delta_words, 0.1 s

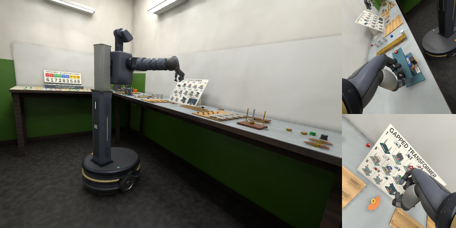R 71 -13 1589, 0 100 0, 68 0 73, 14, tips 18 26 106, 17 67 108, 7 43 74, -10 40 66, -22 39 59. L -592 97 2147, 1 100 -1, -76 2 65, 19, tips 19 -27 124, 24 -64 125, 4 -59 124, -10 -41 57, -22 -41 51. Base. Camera 1025, 2 19 98, 100 -8 0

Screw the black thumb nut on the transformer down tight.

R near 1 close 1i501499500m500500500r500500500l501500500 L left 2 near 1 tipaway 0 open 11t498506500i500493501m500490501r500500502l500501502 B500500500
